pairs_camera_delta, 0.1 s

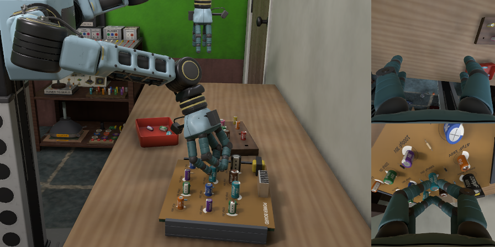R 69 98 914, 35 94 1, 66 -25 71, 7, tips 18 -10 127, 19 14 131, -19 4 127, -19 -5 128. L 57 -279 1473, -2 94 34, 8 34 -94, 112, tips 19 66 131, 19 -66 131, -19 -66 131, -19 66 131. Base. Camera 480, 2 -94 -35

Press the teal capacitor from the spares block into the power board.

R: position x=-1 y=+16 z=+3 rotation rx=-0.5 ry=+0.0 rz=+0.3 grip=-7 thumb thumb_x=+1 thumb_y=+34 thumb_z=-24 index index_x=+0 index_y=-51 index_z=-51 middle middle_x=+0 middle_y=-40 middle_z=-42 ring ring_x=+0 ring_y=+40 ring_z=-43 | L: position x=+2 y=+1 z=-1 rotation rx=+0.2 ry=-0.1 rz=+0.2 | base forward=+0 left=+0 turn_left=+0.0
